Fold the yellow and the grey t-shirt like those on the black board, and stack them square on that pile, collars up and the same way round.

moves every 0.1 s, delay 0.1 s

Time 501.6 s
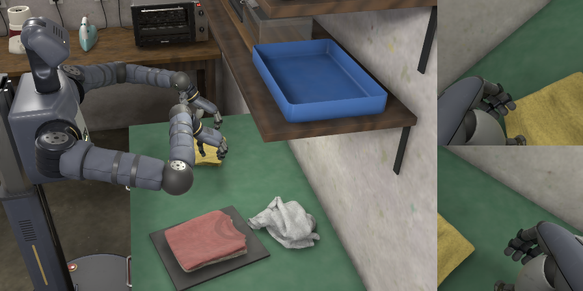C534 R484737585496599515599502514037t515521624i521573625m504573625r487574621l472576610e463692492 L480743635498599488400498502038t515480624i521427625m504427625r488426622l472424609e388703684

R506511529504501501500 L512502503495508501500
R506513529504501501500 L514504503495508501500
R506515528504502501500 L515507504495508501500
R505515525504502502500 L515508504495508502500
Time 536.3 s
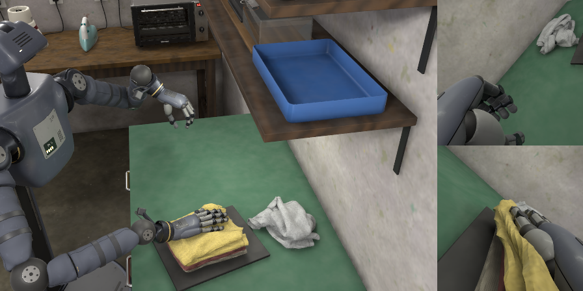C534 R476764507542588522578452540029t555604574i527643597m504653602r482645597l461620589e373728439 L458714596517598496404518521027t515474625i521432625m504433625r488432622l473430609e402722661

R500509499l499504494
Rl499502496
Rl499501496
hold
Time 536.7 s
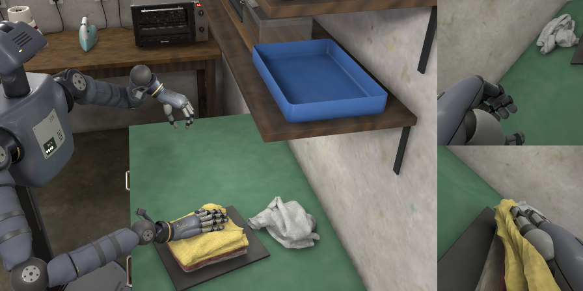C534 R475764507542588523578452540029t555604574i527643597m504653602r482645597l460622586e373728439 L458714596517598496404518521027t515474625i521432625m504433625r488432622l473430609e402722661

Rt501499501l499502494
R500508499l500501500
R500504499t501499502l500501500
R500499499
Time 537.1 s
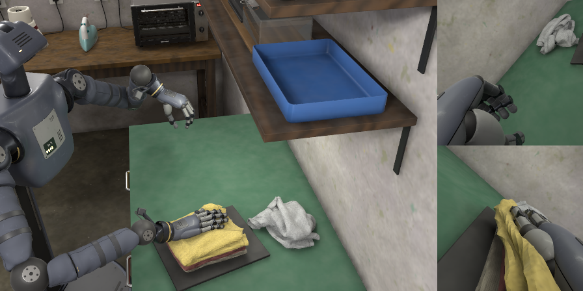C534 R475764507542588523578453540029t555604574i527643597m504653602r482645597l459624581e373727439 L458714596517598496404518521027t515474625i521432625m504433625r488432622l473430609e402722661

R500491499l501498502
R501483499t501499501
R501482499t500500501
R500486500t499501499l500499501
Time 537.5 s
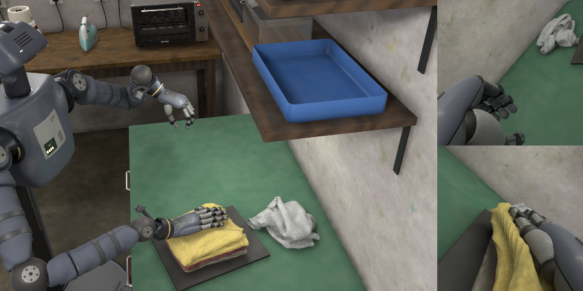C534 R475760507541588522579453540030t556603575i527643597m504653602r482645597l460623584e373726438 L458714596517598496404518521027t515474625i521432625m504433625r488432622l473430609e402722661

R501491497t501500499l500500501
R503496493t500500499l500500501
R505500488
R507501482t499501500
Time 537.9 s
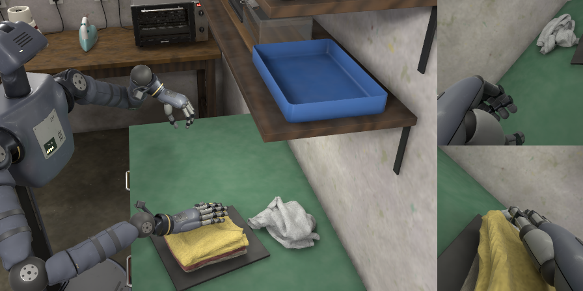C534 R476756506542588522578453540030t557603575i527643597m504653602r482645597l460623585e374724436 L458714596517598496404518521027t515474625i521432625m504433625r488432622l473430609e402722661

R509500478
R510500477
R510500478
R509500481
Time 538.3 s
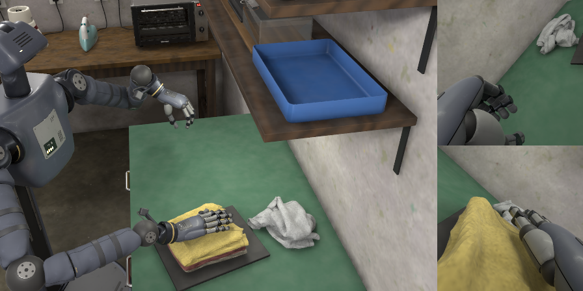C534 R480757497542588522578453540030t556604574i527643597m504653602r482645597l460622586e375718433 L458714596517598496404518521027t515474625i521432625m504433625r488432622l473430609e402722661

R506500487
R503501492
R501506496
R500511499
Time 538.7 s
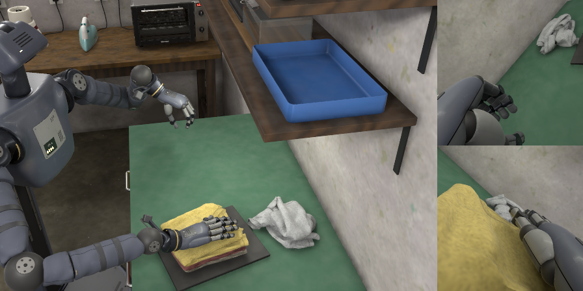C534 R483757491542588522578453540029t556604574i527643597m504653602r482645597l460622586e376713430 L458714596517598496404518521027t515474625i521432625m504433625r488432622l473430609e402722661

R500516501
R500518500
R499515500
R499511500
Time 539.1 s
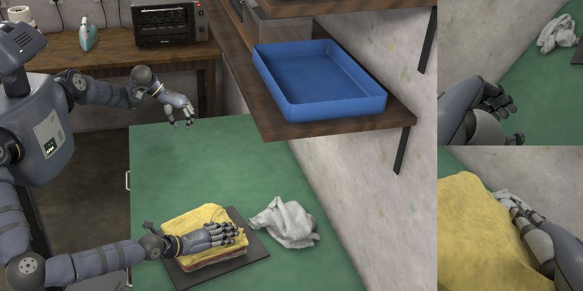C534 R483763490542588522578453540029t556604574i527643597m504653602r482645597l460622586e376715432 L458714596517598496404518521027t515474625i521432625m504433625r488432622l473430609e402722661

R500508500
hold
hold
R500500500r501499500
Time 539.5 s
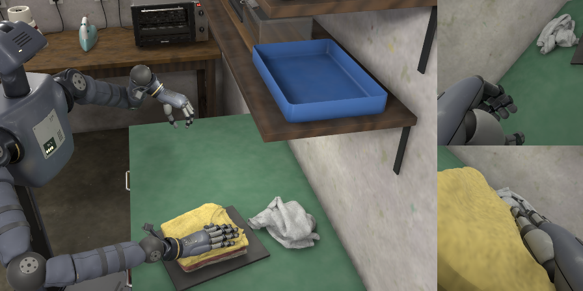C534 R483764490542588522578452540029t555604574i527643597m504653602r482645597l460622586e377716432 L458714596517598496404518521027t515474625i521432625m504433625r488432622l473430609e402722661

R500493500t501499501
R500483500e500491495
R500473500e500487493
R499469501
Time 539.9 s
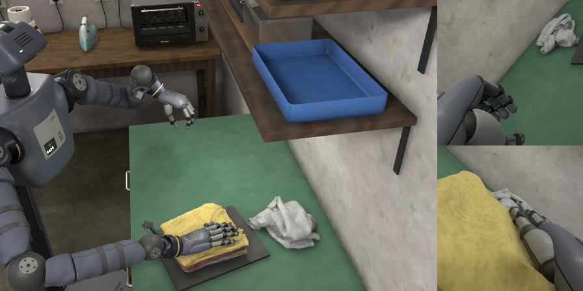C534 R483761490541588522579453540030t556604575i527643597m504653602r483644597l460622586e377714431 L458714596517598496404518521027t515474625i521432625m504433625r488432622l473430609e402722661

R499470504r499500501
R499471507
R498473509r500501500
R497473512
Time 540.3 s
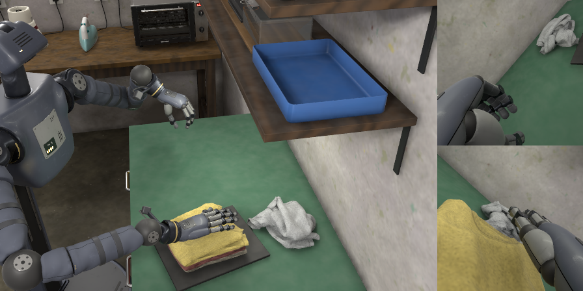C534 R483748492542588522578453540030t556604575i527643597m504653602r482645598l460622586e377710429 L458714596517598496404518521027t515474625i521432625m504433625r488432622l473430609e402722661

R497473514
R497476515r500499500
R497480515
R497485512
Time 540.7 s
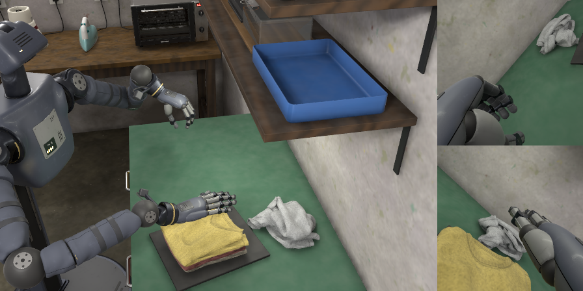C534 R481736498542588522578453540030t556604575i527643597m504653602r483645598l460622586e378708429 L458714596517598496404518521027t515474625i521432625m504433625r488432622l473430609e402722661

R498489508
R499494504
hold
hold
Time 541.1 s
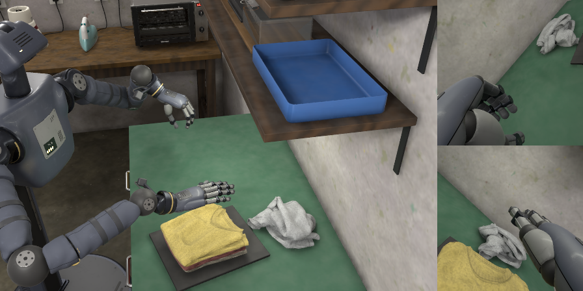C534 R480731502542588522578453540030t556604575i527643597m504653602r483644597l460622586e380707430 L458714596517598496404518521027t515474625i521432625m504433625r488432622l473430609e402722661

Rt503499501i500499502m500500501
Rt518481511i498491511m500494507r500498503
Rt520453530i496478520m500479517r501491509l502497503
Rt499425543i495470522m500465520r503476519l505494508
Rt457410540i496473517m500464515r504471519l509487513
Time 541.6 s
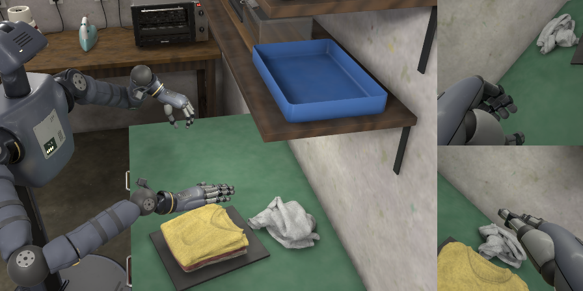C534 R480731502542588522578453540039t572586586i525634608m504646610r483642601l461622586e380707430 L458714596517598496404518521027t515474625i521432625m504433625r488432622l473430609e402722661

R500500500t446429521r504474514l509486512
Rt457462505i499492503m500487502r502484506l506491507
Rt482481497l502496503
Rt491492498l501497502
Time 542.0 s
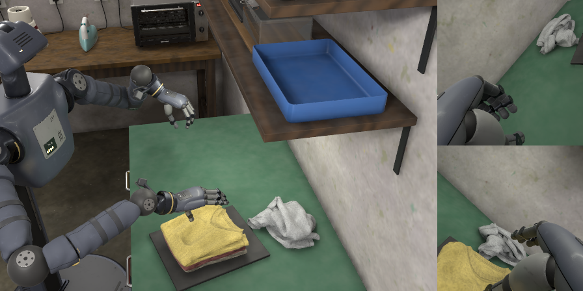C534 R480731502542588522578453540096t526496625i521605624m504609625r487609621l471607600e380707430 L458714596517598496404518521027t515474625i521432625m504433625r488432622l473430609e402722661

Rt494495498l501497502 B501500504
B505500515
Rl501499501 B511500531
R502501502 L501501501 B517501546
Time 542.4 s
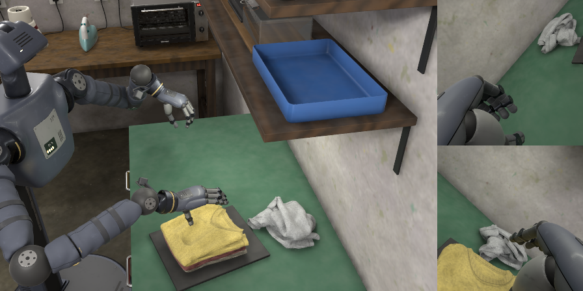C534 R482731504542588523578453542096t516488623i521602625m504607625r487607621l472604602e383707431 L458714597517598497404518520027t515474625i521432625m504433625r488432622l473430609e401722662

Rl500501500 L502501502 B521501558
L501501502 B524501566
R500500501 B526502570
B526502572
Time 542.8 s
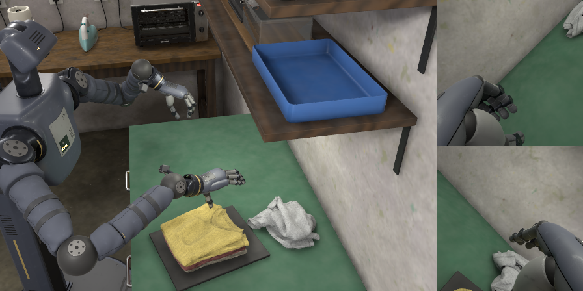C534 R497732528537588529570453554096t515488623i521602625m504607625r487607621l472604603e411708439 L458714616518598499402518504027t515474625i521432625m504433625r488432622l473430609e391722670

L500500501 B524502567
B521501558
B517501547
L499499498 B512501534
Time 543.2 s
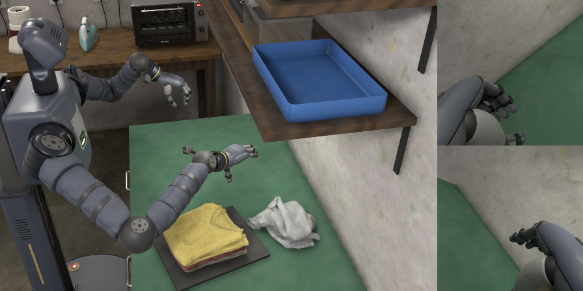C534 R509732561531588536558453567096t515488623i521602625m504607625r487607621l472604603e442708456 L453714639517598503403517484027t515474625i521432625m504433625r488432622l473430609e376722678

R499499498 B507501518
hold
R499499497 L500499498
hold
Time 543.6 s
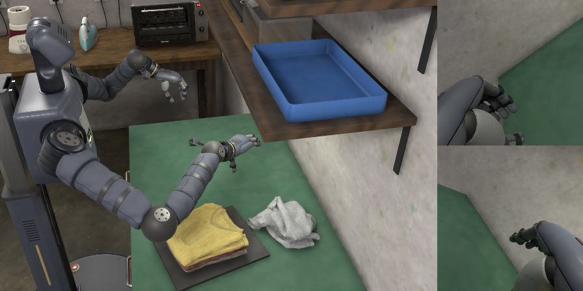C534 R511732572528588538553453571096t515488623i521602625m504607625r487607621l472604603e452708463 L450714646517598504404518477027t515474625i521432625m504433625r488432622l473430609e371722680

hold
hold
R504500496499502501500t500506502i501500500m500497500r500496501l500498501 B500500500
R508499490498504502500t500517502i500492500m500488500r500488501l500491504
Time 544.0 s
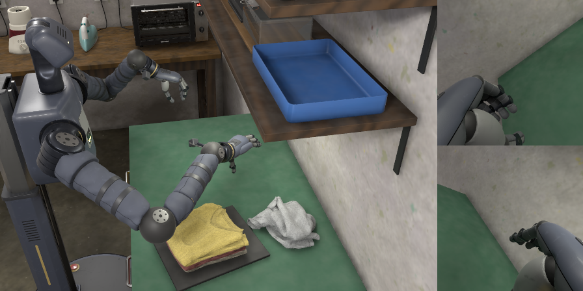C534 R511732571528588538553453570096t515488623i521602625m504607625r487607621l472604603e452708463 L450714646517598504404518478027t515474625i521432625m504433625r488432622l473430609e372722680

R512498483497506502500t500517501i500491499m500487500r500487500l500490505
R515499479496508503500i500492499m500487500r500489500l500488504
R516499479496509504500t500509499i500491499m500488500r500489500l500487502
R517499479496509504500t500514500i500487500m500488500r500488500l500487501
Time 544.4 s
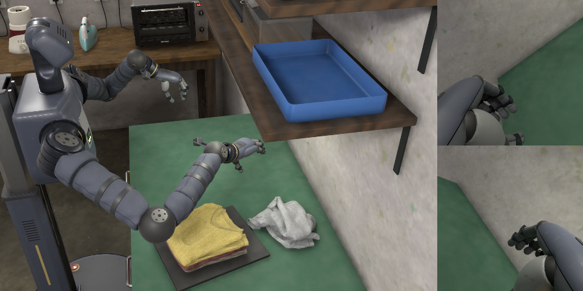C534 R516731564528591531561458567073t515505624i521592625m504593625r487593622l472591609e452706461 L450714646517598504404518478027t515474625i521432625m504433625r488432622l473430609e372722680

R517498478496509504500t500508500i500487500m499488500r500489500l500496500
R517498478496509504500t500505500i500495500m499490500r500490500l500497500
R517499478496509504500t500503500i500495500m500495500r500495500
R517499478497508504500m500497500r500496500
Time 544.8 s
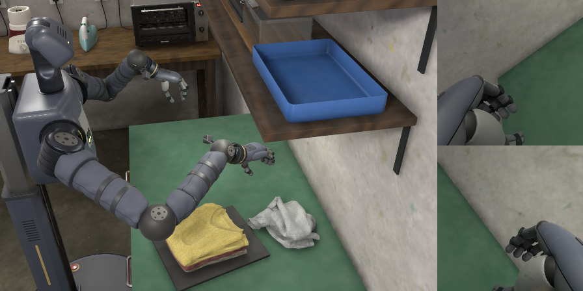C534 R524731554526594522572466560048t515515624i521579625m504578625r487580622l472580610e452703460 L450714646517598504404518478027t515474625i521432625m504433625r488432622l473430609e372722680

R517499478497508504500t500501500i500498500
R517499478497509505500t500510499i500495500m500496500
R515498481497508504500t500503500i500498500m500499500
R513499484497507503500t500511498i500494499m500497499e503492501
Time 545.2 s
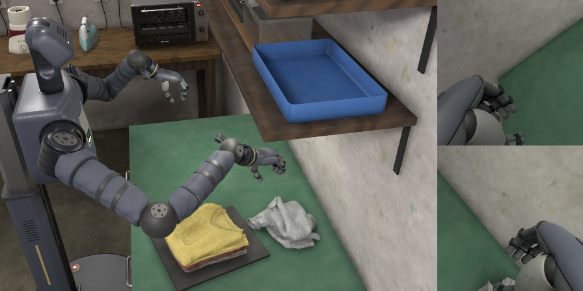C534 R531731544522597515582474552041t515519624i521575625m504575625r487576622l472578610e453701461 L450714646517598504404518478027t515474625i521432625m504433625r488432622l473430609e372722680

R510499487498505503500t500496500i500502500m500502500
R507499491499503502500
R503500495m500502501
hold
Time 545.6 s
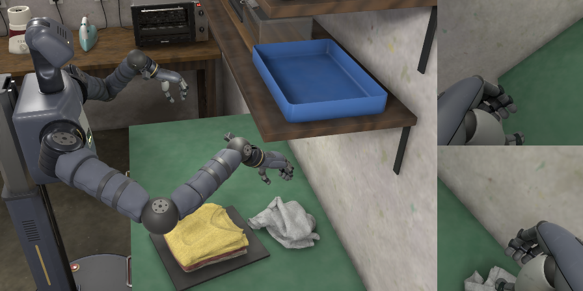C534 R536730538518598510586479546038t515522624i521574625m504575625r487576622l472578610e454698461 L450714646517598504404518478027t515474625i521432625m504433625r488432622l473430609e372722680

hold
hold
L507501495500503500500t500508499i500492500m500491500r500491500l500491500
L515503489500506500500t500510499i500490500m500490500r500490500l500490500
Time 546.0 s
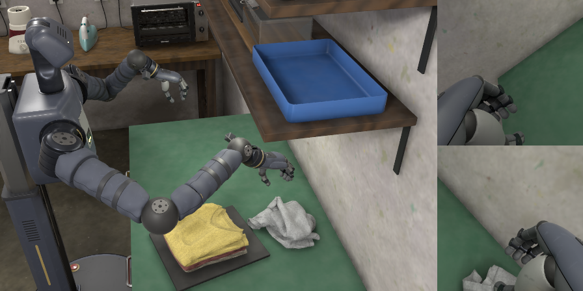C534 R536730538518598510587479546041t515519624i521575625m504575625r487576622l472578610e454698461 L451714645517598504404518478027t515474625i521432625m504432625r488432622l473430609e372722680

L523504484500509499500t500509500l500491500
L529506479500511499500
L531507477500512499500l500499500
L531507477500513499500
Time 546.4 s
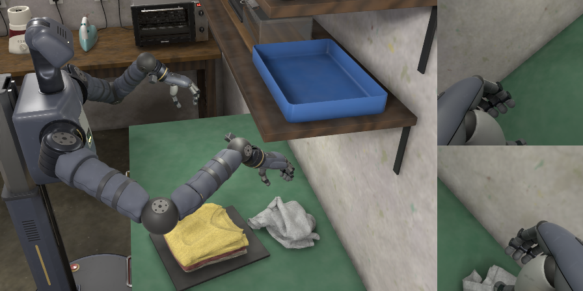C534 R536730538518598510587479546041t515519624i521575625m504575625r487576622l472578610e454698461 L462716638518598501402518492047t515484624i521422625m504423625r487422622l473420609e380723677

L530507477500513499500
L529508477500512499500
L529509476500512499500
L530509476499512498500
